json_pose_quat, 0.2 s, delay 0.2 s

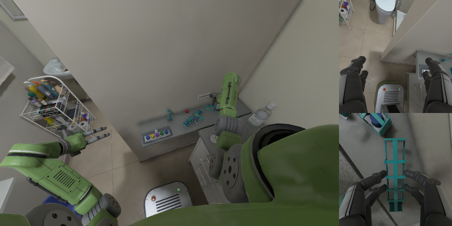R 531 -512 967, 5 -1 -100, 94 -33 5, 36, tips 19 -26 146, 18 26 146, -18 26 146, -18 -26 146. L 449 287 1077, 55 -24 -80, 8 -94 34, 126, tips 18 74 147, 18 -74 147, -18 -74 147, -18 74 147. Base. Head -16 53. Camera 105 -22 1620, 58 -17 -80, -28 -96 0
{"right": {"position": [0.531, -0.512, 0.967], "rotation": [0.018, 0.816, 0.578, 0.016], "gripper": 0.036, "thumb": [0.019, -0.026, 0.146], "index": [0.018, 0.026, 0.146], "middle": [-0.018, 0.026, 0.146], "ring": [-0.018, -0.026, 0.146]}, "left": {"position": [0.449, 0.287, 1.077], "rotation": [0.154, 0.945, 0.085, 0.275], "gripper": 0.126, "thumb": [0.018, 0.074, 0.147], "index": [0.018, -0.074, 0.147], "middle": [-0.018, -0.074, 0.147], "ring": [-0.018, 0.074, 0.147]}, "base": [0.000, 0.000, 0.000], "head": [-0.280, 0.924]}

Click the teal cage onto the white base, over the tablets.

{"right": {"position": [0.521, -0.453, 1.003], "rotation": [0.019, 0.798, 0.602, 0.015], "gripper": 0.021, "thumb": [0.019, -0.014, 0.143], "index": [0.018, 0.011, 0.142], "middle": [-0.018, 0.011, 0.142], "ring": [-0.018, -0.011, 0.142]}, "left": {"position": [0.448, 0.287, 1.077]}}
